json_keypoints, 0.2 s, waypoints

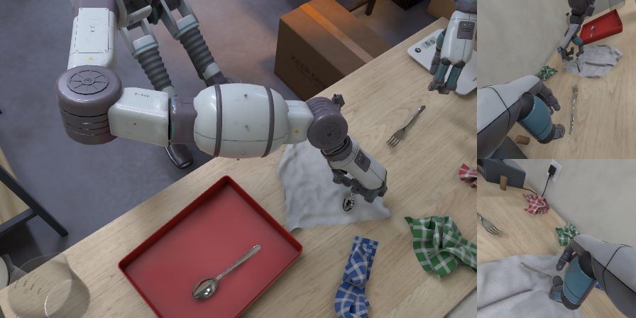R 872 5 893, -1 0 -100, 91 42 -1, 5, tips 24 40 133, 26 76 135, 9 54 93. L 780 352 977, 1 0 -100, -71 70 -1, 34, tips 21 -31 153, 29 -85 155, 6 -85 155. Base. Camera 1067 -472 1790, -41 29 -87, 58 81 0
{"right": {"points": [873.2, 5.4, 1012.6, 861.1, -0.3, 892.7, 883.5, 10.1, 892.5], "thumb": [24.1, 40.1, 133.4], "index": [26.4, 76.2, 135.3], "middle": [8.8, 54.3, 92.6]}, "left": {"points": [778.6, 351.5, 1096.9, 760.7, 370.8, 976.8, 799.1, 333.1, 977.1], "thumb": [21.3, -30.7, 153.1], "index": [29.4, -84.8, 154.9], "middle": [5.8, -85.1, 154.8]}, "base": [0.0, 0.0, 0.000]}

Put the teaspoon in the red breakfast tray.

{"right": {"points": [873.1, 13.7, 1003.6, 861.6, 9.0, 883.6, 884.0, 19.5, 883.6], "thumb": [24.2, 40.4, 133.6], "index": [26.1, 76.7, 135.4], "middle": [8.8, 54.3, 92.7]}, "left": {"points": [778.4, 351.3, 1097.4, 760.6, 370.5, 977.3, 798.9, 332.9, 977.6], "thumb": [21.4, -30.6, 153.1], "index": [29.4, -84.9, 154.9]}, "base": [0.1, 0.0, 0.000]}
